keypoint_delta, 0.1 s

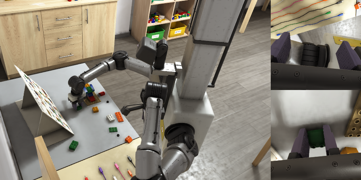R -227 1159 1182, 0 100 0, 74 0 67, 30. L 135 755 684, -1 100 -1, -3 1 100, 94. Base. Camera 1182, 7 64 76, 99 -11 0

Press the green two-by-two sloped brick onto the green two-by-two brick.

R500480501525500518476500481 L500500500 B500500500
